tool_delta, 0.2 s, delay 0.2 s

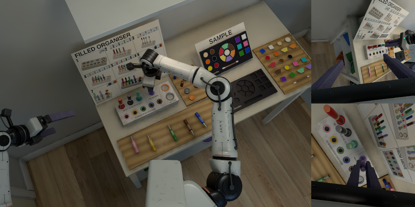R -29 1185 571, -1 100 0, 18 0 98, 17. L -373 1021 343, 46 74 49, 71 -64 30, 128. Base. Camera 1284, -1 92 38, 100 1 0

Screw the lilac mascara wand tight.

R498501508501499507483 L501500501500500500500
